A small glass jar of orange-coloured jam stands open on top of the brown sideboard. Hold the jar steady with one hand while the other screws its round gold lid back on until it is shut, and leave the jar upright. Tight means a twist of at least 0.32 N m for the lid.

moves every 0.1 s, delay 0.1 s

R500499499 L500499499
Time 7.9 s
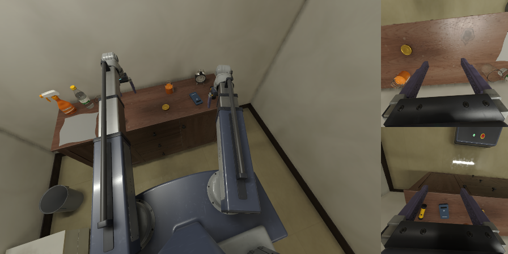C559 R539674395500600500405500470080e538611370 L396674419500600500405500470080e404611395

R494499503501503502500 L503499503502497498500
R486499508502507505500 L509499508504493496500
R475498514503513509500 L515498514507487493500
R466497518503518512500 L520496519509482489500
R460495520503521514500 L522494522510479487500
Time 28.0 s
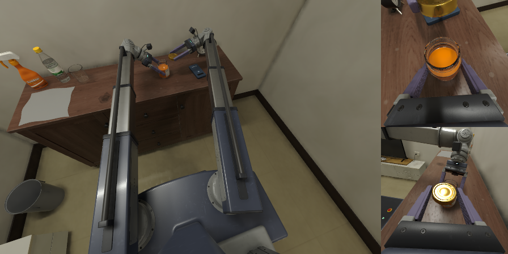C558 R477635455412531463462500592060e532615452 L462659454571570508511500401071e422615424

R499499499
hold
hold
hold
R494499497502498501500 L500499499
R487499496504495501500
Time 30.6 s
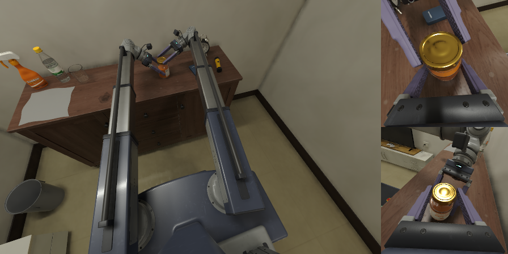C559 R452636452422540452446495584060e505611458 L456655453571570509513500401071e416611423

R500502498499500497500
hold
hold
R500499499500504499490
R500498499500509500490
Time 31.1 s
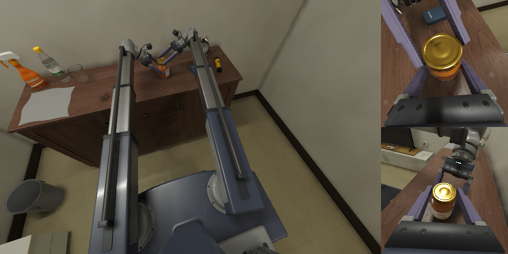C559 R452638452423541452447500585060e504611457 L456655453571570509513500401071e416611423

R500498499500515500490
R500498500500518500500
R500498500500520500500 L500499499500500501500
R500498500500521500500
R500498500500521500500
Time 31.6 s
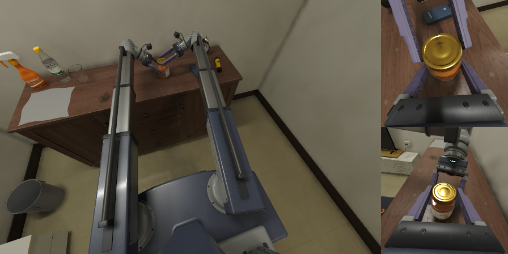C559 R452638452413541472469500595060e509611445 L456655453571570509513500401071e416611423

R500498500500520500500
R500498500500521500500
R501498500500521500500
R501498500499520500500
R501498500499520500500
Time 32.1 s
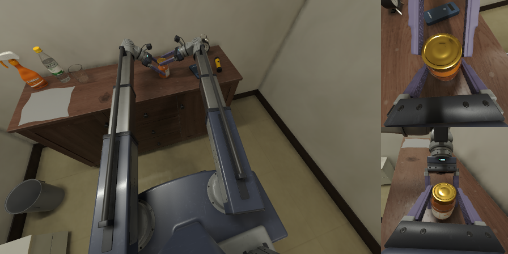C559 R452638453409541506506499600060e512611424 L456655453571570509512501401071e416611422

R501498500500521500500
R501498500500521500500
R501498500500521500500
R501498500500520500500
R501498500500520500500
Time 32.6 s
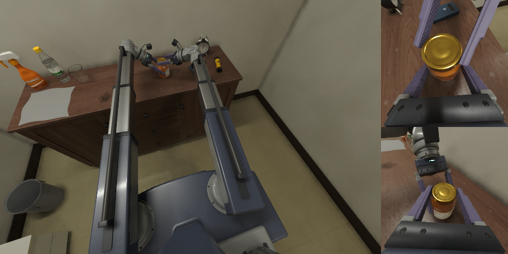C559 R452638454417542537541500591059e508611406 L456655453571570509512501401071e416611422

R501498500500521500500
R501498500500521500500
R502499500499521500500
R502499500499521500500
R502499499500520500500
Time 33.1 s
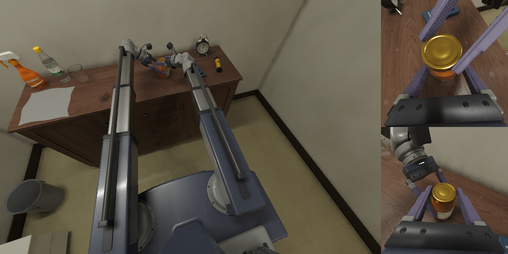C559 R452638454436542564571500571059e499611390 L456655453571570509512500401071e416611423

R501499499500517500500
R501499499500514500500
R501499499500510500500
R501498499500508500500
R501498499500505500500
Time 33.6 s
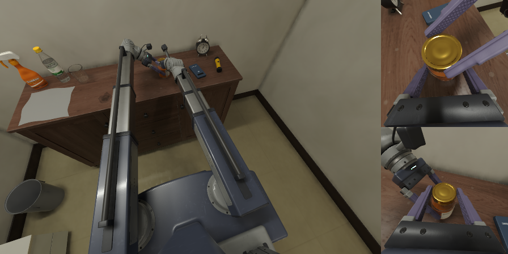C559 R453638455456542579587500549059e490611382 L456655453571570509513500401071e416611423

hold
hold
hold
R500498499
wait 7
R500498499500500500511
hold
hold
hold
hold
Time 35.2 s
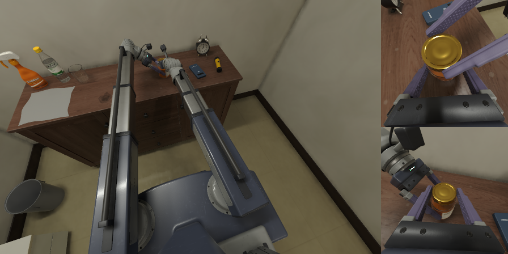C559 R453638455459542581589501545062e488611381 L456655453571570509513500401071e416611423

hold
R500499499500499500500
R500500499500493500500
R500500498500485500500
R499499498500478500500
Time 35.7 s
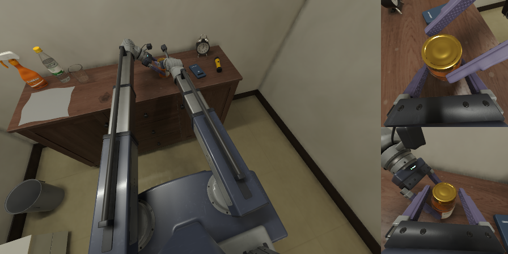C559 R453638455454542578587500550070e489611381 L456655453571570509513500401071e417611423

R499498498500473500500
R498498498501469500500
R498497498501468500500
R498497498501468500500
R499498497500468500500
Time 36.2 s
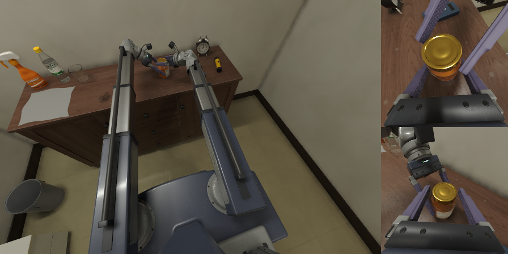C559 R452638454423542548553500585070e504611397 L456655453571570509513500401071e416611423

R499498497500468500500
R499499497500468500500
R500499497500468500500
R500499497500468500500
R500499497500468500500
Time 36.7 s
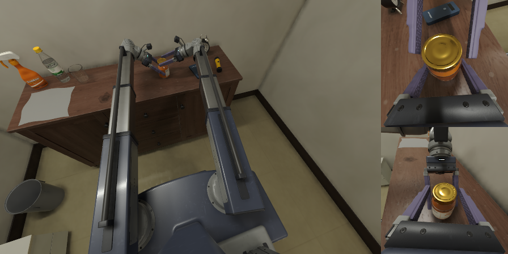C559 R452638453409542501501499600070e512611424 L456655453571570509513500401071e416611423

R500499497500469500500
R500499497499472500500
R501499497499476500500
R501499497500481500500
R500499498500487500500
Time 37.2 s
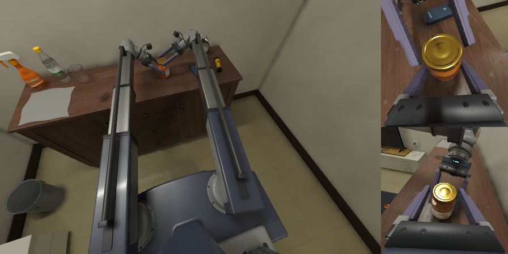C559 R452638452419542459454500589070e507611451 L456655453571570509513500401071e416611423

R500499498500493500500
hold
hold
hold
R499498500500500500460
R499498500500500500460
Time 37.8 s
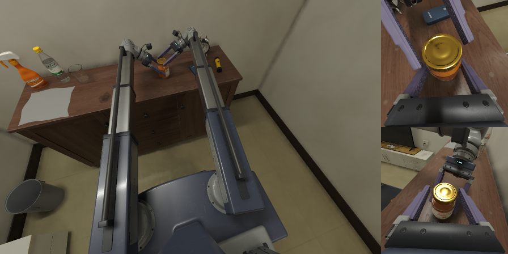C559 R452638451423542452446500584070e504611457 L456655453571570509513500401071e416611423

R500498499500500500460
hold
R500499499500500500460
R501499499500500500490
R501499499500501500490
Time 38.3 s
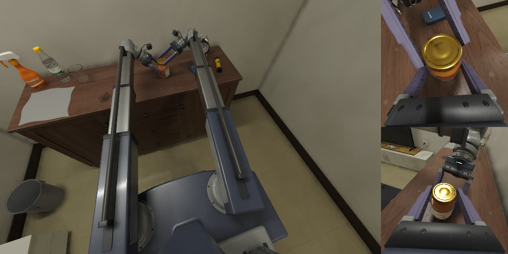C558 R458642453422542453448500586060e510615457 L462659454571570508511500401071e422615424

R500499499500504500490
R500499499500509500500
R500499499500515500500
R500499500500518500500
R500499500499520500500
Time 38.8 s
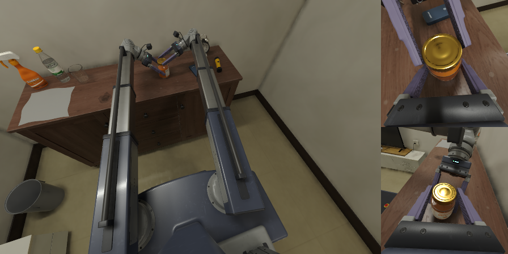C558 R458642453416542466462499592060e513615451 L462659454571570508511500401071e422615424

R500499500499521500500
R500499500499521500500
R500499500499521500500
R500499500499521500500
R501499500499520500500
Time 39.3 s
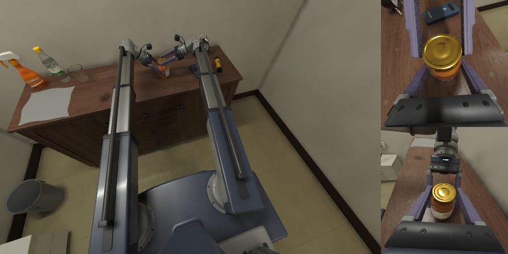C559 R452638453409542496495499600060e512611432 L456655453571570509513500401071e416611423

R501499500499520500500
R501499500499521500500
R501499500499521500500
R501499500499520500500
R501499500499520500500
